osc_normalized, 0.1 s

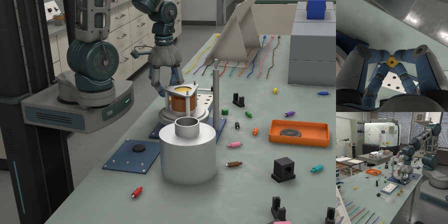R 300 145 67, 0 0 -100, 19 98 0, 19, tips 0 -19 156, 19 0 156, 0 20 156, -20 0 156. Base. Camera 904 -1099 567, -40 83 -39, 91 42 -4

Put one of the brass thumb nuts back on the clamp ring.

[0.016, -0.032, 0.090, 0.006, -0.001, 0.117, 0.94, 0.000, 0.013, -0.005, -0.012, 0.000, -0.009, 0.000, -0.013, -0.009, 0.016, 0.000, -0.009, 0.000, 0.000, 0.000]
